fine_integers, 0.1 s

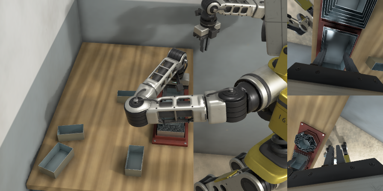R 448 -50 153, 0 0 -100, 0 -100 0, 9. L 359 190 52, 1 0 -100, 66 75 1, 53. Base. Camera -443 925 1065, 59 -43 -68, -58 -81 1
44820,-4975,15326,-31374,-71,-16,861,35918,19037,5248,11106,29303,64,5343,0,0,0

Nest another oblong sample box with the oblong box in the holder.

44816,-4979,15326,-31374,-71,-17,931,35915,19039,4938,11105,29297,58,4343,0,1,3
